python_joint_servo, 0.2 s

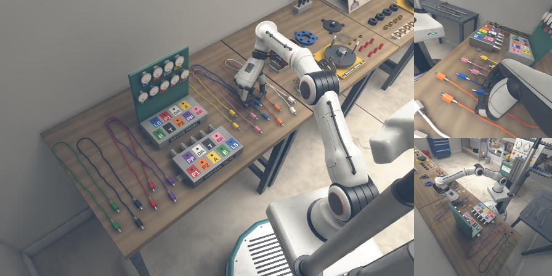R joints 2 60 49 -112 -127 116, 642 44 3, -30 -19 -94, -39 92 -7, 10, tips 24 43 155, 25 87 157, 9 62 105, -14 57 94, -30 55 85. Torso joints 462. Base. Camera -175 574 1059, 54 -21 -82, -30 -95 5
arm.servo_j([0.031, 1.048, 0.850, -1.950, -2.219, 2.030])
arm.gripper.move(0.010)
arm.move_thumb(0.024, 0.043, 0.155)
arm.move_index(0.025, 0.087, 0.157)
arm.move_middle(0.009, 0.062, 0.105)
arm.move_ring(-0.014, 0.057, 0.094)
arm.move_little(-0.030, 0.055, 0.085)
torso.move(0.462)
base.move(0.000, 0.000, 0.000)

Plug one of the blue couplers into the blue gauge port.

arm.servo_j([0.031, 1.048, 0.859, -1.960, -2.206, 2.018])
arm.gripper.move(0.006)
arm.move_thumb(0.024, 0.046, 0.155)
arm.move_index(0.025, 0.087, 0.156)
